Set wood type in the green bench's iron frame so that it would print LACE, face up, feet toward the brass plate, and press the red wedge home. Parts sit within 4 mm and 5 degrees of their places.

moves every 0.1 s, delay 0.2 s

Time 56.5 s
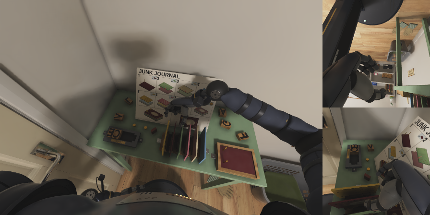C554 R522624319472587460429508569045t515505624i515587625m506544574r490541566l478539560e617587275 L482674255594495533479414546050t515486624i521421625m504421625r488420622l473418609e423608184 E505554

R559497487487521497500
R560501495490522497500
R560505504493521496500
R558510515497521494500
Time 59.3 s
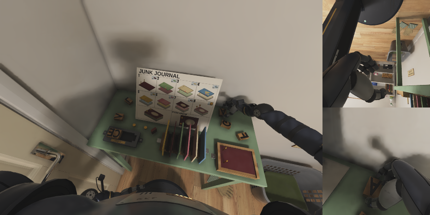C554 R597660357460591508521500598038t515510624i515583625m506544575r490540566l479539560e628588256 L482674255594495533479414546050t515486624i521421625m504421625r488420622l473418609e423608185 E505554

hold
Rt500505500i500494500
hold
Rt500505500
Rt500504500i500496500
Rt500499500i500495500
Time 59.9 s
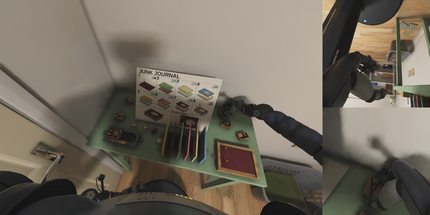C554 R597660356460591508521500598032t515514624i515578625m506544575r490540566l479539560e628588255 L482674255594495533479414546050t515486624i521421625m504421625r488420622l473418609e423608184 E505554

Rt500502500i500497500m500500499r500500499l500500499
Rt501509499i501492499m500500497r500500498l500501498
Rt501518498i502487498r500500497l501500497
R500496499t501518497i502485497m500500497r500500497l501501497
R499489498500499500500t501519497i502483497m500500497r500500497
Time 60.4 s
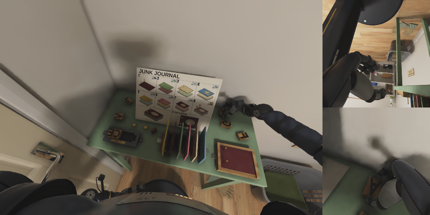C554 R597660356460591508521500598030t515515624i515576625m506544572r490540565l478539558e628588255 L482674255594495533479414546050t515486624i521421625m504421625r488420622l473418609e423608184 E505554

R497480495500496499500t501518497i501482497m500500497r500500497l501501498
R495473490500494499500m500500497r500500497l500500498
R492468482500491498500m500500497l500500498
R488465473499488498500m500500497r500501497l500500498
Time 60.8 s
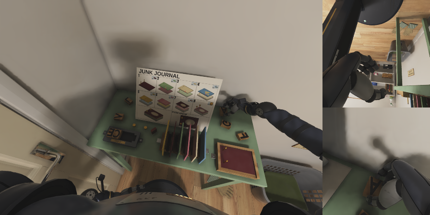C554 R596653354461592506516500599029t515516624i515576625m506544569r490540561l479540555e630584253 L482674255594495533479414546050t515486624i521421625m504421625r488420622l473418609e423608184 E505554

R484464465499484498500
R480465460499481498500m500500497r500501497l500501498
R476467460499477498500
R474470462500474497500
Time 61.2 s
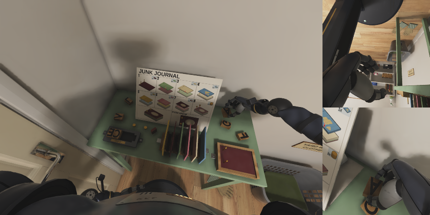C554 R590638340464593498495500600029t515516624i515576625m506544565r490541558l478540553e636573244 L482674255594495533479414546050t515486624i521421625m504421625r488420622l473418609e423608185 E505554

R474473468502471496500m500501498r500501499l500501499
R474477475503470496500
R474481482503469495500
R475485487503468495500e496505517
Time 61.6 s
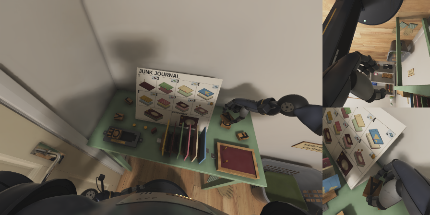C554 R579627326473596487456499590029t515516624i515576625m506545563r490542557l478542551e639567241 L482674255594495533479414546050t515486624i521421625m504421625r488420622l473418609e423608185 E505554

R477489491502469495500e494507523
R480492494501472496500
R482494496500476496500
R483495498500479497500
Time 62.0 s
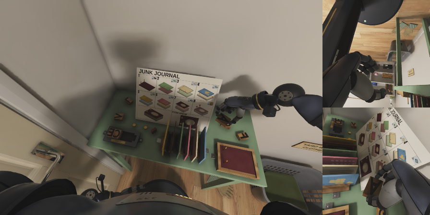C554 R570622321488598482422501562030t515516624i515576625m506545562r490542556l478542551e636570248 L482674255594495533479414546050t515486624i521421625m504421625r488420622l473418609e423608184 E505554

R485497499500482497500
R488499499499484498500
R492499500499489499500
hold
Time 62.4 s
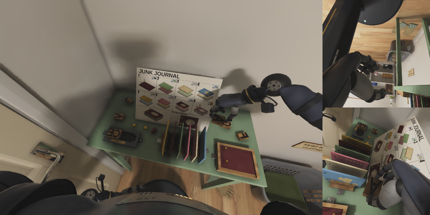C554 R564620320497598480408505538030t515516624i515576625m506545562r490542556l478542551e633574258 L482674255594495533479414546050t515486624i521421625m504421625r488420622l473418609e423608184 E505554

hold
hold
hold
hold
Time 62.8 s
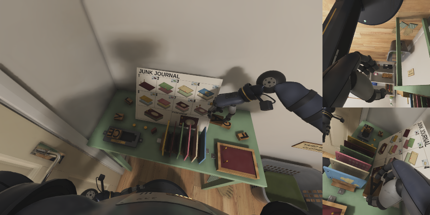C554 R563620320498598479406505534030t515516624i515576625m506545562r490542556l478542551e632575259 L482674255594495533479414546050t515486624i521421625m504421625r488420622l473418609e423608185 E505554

B500500505
B500500515
B500500528
B500500539
R498500500 L499500500 B500500548
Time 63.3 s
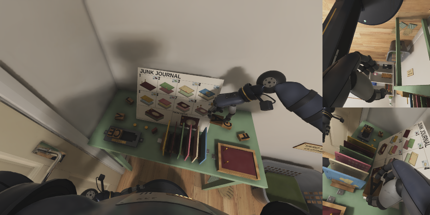C554 R563620320498598479406505534030t515516624i515576625m506545562r490542556l478542551e631575261 L482674255594495533479414546050t515486624i521421625m504421625r488420622l473418609e424608184 E505554

R498500500500499499500 B500500557
Rt500518497r500501499 B500500565
R499499501 B500500571
B500500575
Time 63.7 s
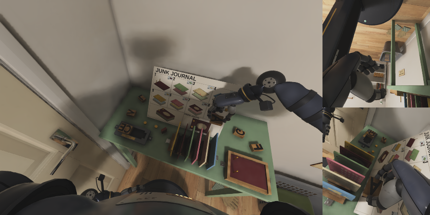C554 R563620320499598479406506534030t515516624i515576625m506545562r490542556l478542551e630575263 L482674255594495533479414546050t515486624i521421625m504421625r488420622l473418609e424608182 E505554

B500500578
B500500580
B500500580
B500500578
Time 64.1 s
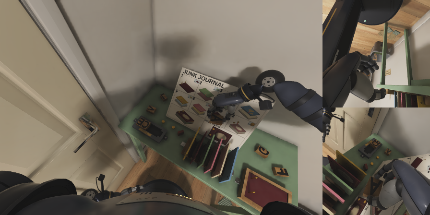C554 R563620320499598479406506534029t514516624i515576625m506545562r490543556l478542551e630575264 L482674255594495533479414546050t515486624i521421625m504421625r488420622l473418609e424608182 E505554

B500500575
B500500570
B500500563
B500500554
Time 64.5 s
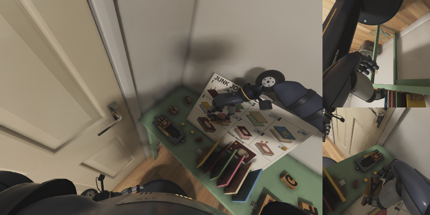C554 R563620320499598479406506534029t514516624i515576625m506545562r490543556l478542551e630575263 L482674255594495533479414546050t515486624i521421625m504421625r488420622l473418609e424608182 E505554

R501500499 B500500545
B500500535
B500500524
B500500513
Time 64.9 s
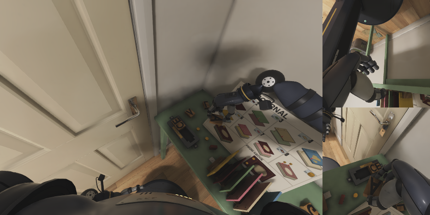C554 R563620320499598479406506534029t514516624i515576625m506545562r490543556l478542551e631575261 L482674255594495533479414546050t515486624i521421625m504421625r488420622l473418609e424608184 E505554

R501500499
hold
hold
hold
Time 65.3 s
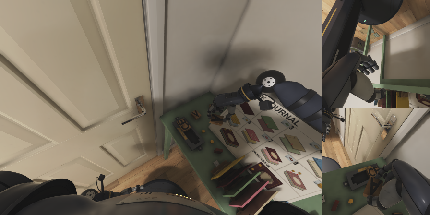C554 R563620320499598479406506534029t514516624i515576625m506545562r490543556l478542551e632575259 L482674255594495533479414546050t515486624i521421625m504421625r488420622l473418609e423608184 E505554

hold
E492500
E470500
E438500
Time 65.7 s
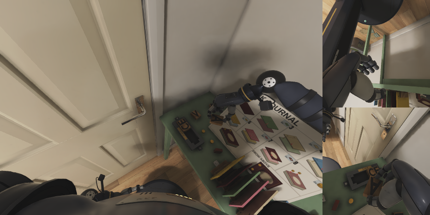C554 R563620320499598479406506533029t514516624i515576625m506545562r490543556l478542551e631575260 L482674255594495534479414546050t515486624i521421625m504421625r488420622l473418609e424608184 E505554

E404500
E378500
E365500
E367500
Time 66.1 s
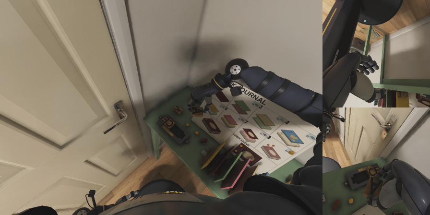C554 R529620336506598480400506500029t514516624i515576625m506545562r490543556l478542551e614575302 L474674247578495563465414536050t515486624i521421625m504421625r488420622l473418609e443608161 E485554

E384500
E414500
E450500
hold
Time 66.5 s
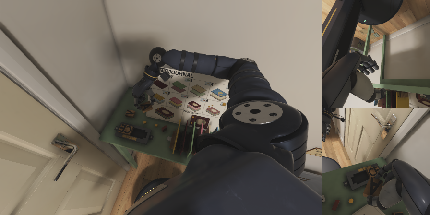C554 R473620335515598486413506451029t514516624i515576625m506545562r490543556l478542551e564575348 L469674231536495593452414514050t515486624i521421625m504421625r488420622l473418609e485608141 E456554

hold
hold
hold
hold
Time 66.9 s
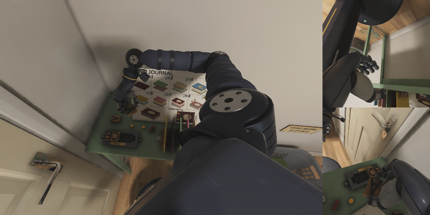C554 R465620333516598487418506444029t514516624i515576625m506545562r490543556l478542551e554575353 L469674229529495596451414510050t515486624i521421625m504421625r488420622l473418609e492608140 E451554

hold
R497500495500493499500
R494501490500486498500
R489505486500479497500
R486510483499475495500
R482517480497471494500
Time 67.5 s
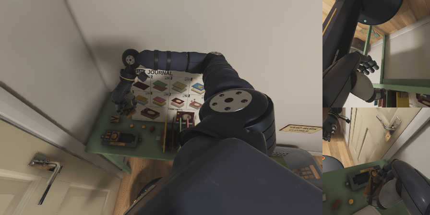C554 R463621330519598490426508433029t514516624i515576625m506545562r490543556l478542551e546578353 L469674229529495596451413510050t515486624i521421625m504421625r488420622l473418609e492608140 E451554

R481525479495470493500t502518497
R481532479494472493500
R482537481494476494500
R486539485494482495500
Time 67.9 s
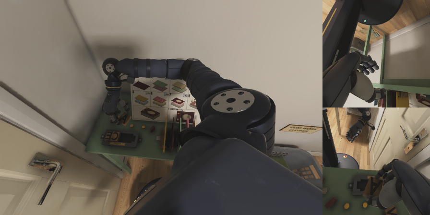C554 R457629322531595495461508408029t515516624i515576625m506545562r490543556l478542551e523585350 L470674229529495596451414510050t515486624i521421625m504421625r488420622l473418609e493608140 E451554

R490537490495487496500
R494533493497491498500e478510487
R496527496498495499500
R497515498499498500500
